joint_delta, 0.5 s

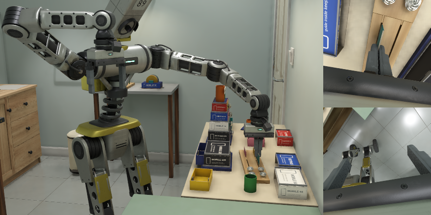R joints -19 125 36 112 -55 88 -142, 362 -293 375, 0 0 -100, 0 -100 0, 110. L joints 79 28 -102 47 94 -71 -31, 579 269 57, 0 0 -100, -77 -63 0, 1. Torso joints 464. Base. Camera 1339 -1016 577, -69 69 -22, 71 71 -2

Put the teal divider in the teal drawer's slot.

R499500499501499498500500 L596570489633514422620499 T501 B500500500
